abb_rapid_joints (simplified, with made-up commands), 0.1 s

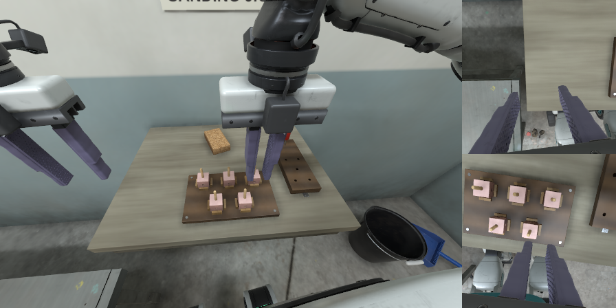R joints 115 34 -81 117 -61 100 -85, 323 -107 140, 0 0 -100, -13 -99 0, 21. L joints 114 50 -85 110 113 -106 63, 389 218 138, 0 0 -100, 0 -100 0, 57. Torso joints 196. Base. Head -12 44. Camera 150 -17 369, 70 -15 -69, -21 -98 0
T_ROB_R: MoveAbsJ [115.0,34.1,-81.1,116.9,-60.6,100.3,-85.4], v10, fine, tool0;
T_ROB_R: g_MoveTo 20.6;
T_ROB_L: MoveAbsJ [113.5,50.3,-85.1,110.0,112.8,-105.9,63.4], v10, fine, tool0;
T_ROB_L: g_MoveTo 57.3;
Set_torso [195.9];
Set_base [0.0,0.0,0.0];
Set_head [-12.1,44.0];

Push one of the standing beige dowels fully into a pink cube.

T_ROB_R: MoveAbsJ [119.7,39.1,-79.6,117.1,-55.2,103.9,-88.0], v300, fine, tool0;
T_ROB_R: g_MoveTo 55.5;
Set_base [-0.1,0.0,0.0];
